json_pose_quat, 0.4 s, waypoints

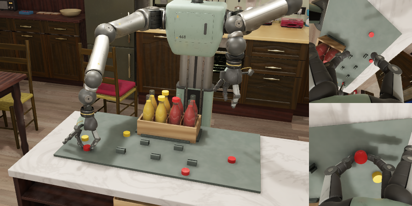R 678 -376 31, 11 -3 -99, -3 -100 2, 27, tips 0 -22 145, 23 101 131, 0 22 146, -23 101 131. L 542 222 269, 0 0 -100, 88 47 0, 52, tips 0 36 145, 23 -102 129, 0 -34 147, -23 -102 129. Base. Camera 1870 228 824, -89 -22 -41, -25 97 1
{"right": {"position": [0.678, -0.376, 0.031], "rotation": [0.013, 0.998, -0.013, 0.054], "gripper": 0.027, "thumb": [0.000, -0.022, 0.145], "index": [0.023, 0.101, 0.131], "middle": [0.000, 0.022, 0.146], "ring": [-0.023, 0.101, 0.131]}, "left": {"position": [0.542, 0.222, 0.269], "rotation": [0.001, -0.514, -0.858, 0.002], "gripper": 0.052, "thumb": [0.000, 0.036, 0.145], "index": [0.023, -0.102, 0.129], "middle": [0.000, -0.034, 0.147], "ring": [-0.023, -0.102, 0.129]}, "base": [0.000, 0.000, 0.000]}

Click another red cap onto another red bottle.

{"right": {"position": [0.677, -0.374, 0.040], "gripper": 0.012, "thumb": [0.000, 0.009, 0.129], "index": [0.023, 0.090, 0.139], "middle": [0.000, -0.023, 0.119], "ring": [-0.023, 0.090, 0.139]}, "left": {"gripper": 0.053, "thumb": [0.000, 0.036, 0.146], "index": [0.023, -0.102, 0.130], "middle": [0.000, -0.034, 0.146], "ring": [-0.023, -0.103, 0.130]}, "base": [0.000, 0.000, -0.001]}
